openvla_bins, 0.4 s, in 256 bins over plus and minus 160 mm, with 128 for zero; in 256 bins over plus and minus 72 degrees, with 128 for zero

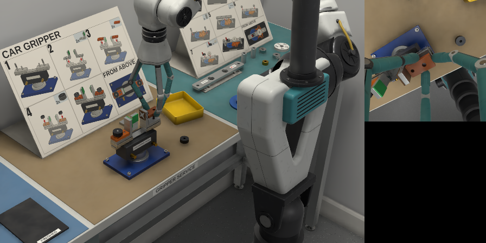R -73 -33 1586, -2 84 55, 97 14 -17, 23, tips 0 -18 200, 15 9 199, -15 10 200. Camera 976, 2 -84 -55

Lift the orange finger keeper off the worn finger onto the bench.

128 125 126 128 128 128 12 128 128 128 129 129 128 128 127 127
